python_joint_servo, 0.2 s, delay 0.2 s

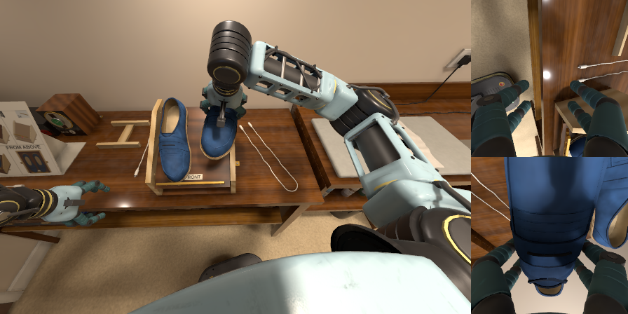R joints 84 33 -65 112 59 -104 -1, 522 -102 301, 55 -4 -84, 32 93 17, 78, tips 19 -49 131, 19 45 131, -19 41 131, -19 -46 131. L joints 36 96 -49 131 -104 57 26, 414 329 129, 35 -11 -93, 90 -24 37, 60, tips 18 38 131, 19 -38 131, -19 -38 131, -19 38 131. Torso joints 752. Base. Camera 125 -20 591, 58 -17 -80, -29 -96 0
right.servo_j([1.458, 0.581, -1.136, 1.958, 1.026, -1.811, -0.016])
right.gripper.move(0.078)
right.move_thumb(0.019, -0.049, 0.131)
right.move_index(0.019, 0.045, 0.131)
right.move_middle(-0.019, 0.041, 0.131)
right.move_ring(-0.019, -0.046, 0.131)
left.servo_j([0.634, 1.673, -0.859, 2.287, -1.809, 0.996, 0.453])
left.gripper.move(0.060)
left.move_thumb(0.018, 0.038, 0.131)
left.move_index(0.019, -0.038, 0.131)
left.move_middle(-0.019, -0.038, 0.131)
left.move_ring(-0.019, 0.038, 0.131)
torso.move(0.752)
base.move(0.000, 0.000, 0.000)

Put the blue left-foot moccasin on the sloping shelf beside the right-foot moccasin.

right.servo_j([1.515, 0.355, -1.463, 1.960, 0.772, -1.844, 0.142])
right.gripper.move(0.063)
right.move_thumb(0.019, -0.007, 0.123)
right.move_index(0.019, -0.016, 0.106)
right.move_middle(-0.019, -0.015, 0.107)
right.move_ring(-0.019, 0.014, 0.109)
left.servo_j([0.686, 1.668, -0.912, 2.288, -1.817, 0.998, 0.454])
left.gripper.move(0.059)
left.move_middle(-0.019, -0.039, 0.131)
torso.move(0.754)
